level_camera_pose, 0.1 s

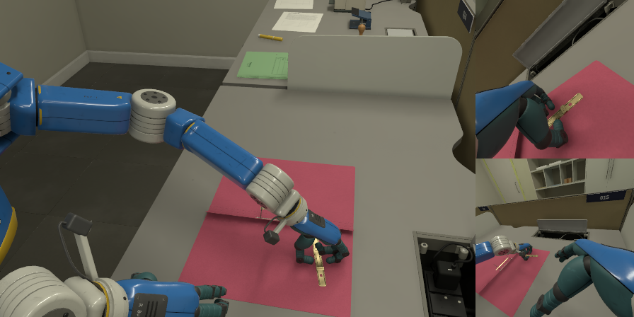R -100 494 415, 0 66 75, 97 17 -15, 96, tips 15 -12 123, 21 106 124, 4 106 125. L 147 734 671, 0 100 0, -100 0 2, 13, tips 17 -27 106, 17 -67 108, 7 -44 74. Camera 1480, -2 56 83, 100 4 0
R475624354500566575597517485096t500500500i500500500m500500500 L537683418500600500400500502013t500500500i500500500m500500500

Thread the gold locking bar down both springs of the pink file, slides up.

L537684418500600500400500502008t501497500i501505500
